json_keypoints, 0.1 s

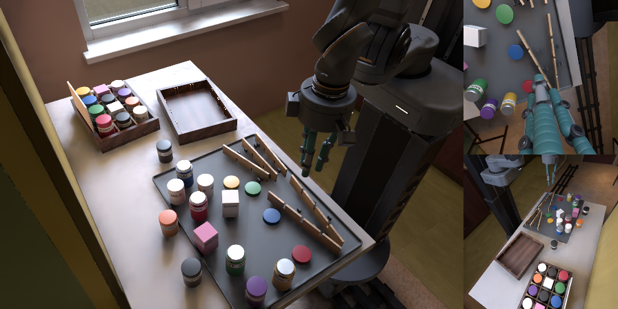R 423 97 214, 0 0 -100, -91 -42 0, 25. Camera 853 442 779, -38 -58 -72, -84 53 2
{"arm": {"points": [422.7, 96.4, 333.9, 443.2, 106.2, 213.9, 402.5, 87.1, 213.9]}}

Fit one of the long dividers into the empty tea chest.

{"arm": {"points": [421.2, 118.7, 316.9, 443.6, 125.9, 197.1, 400.4, 113.5, 196.7]}}
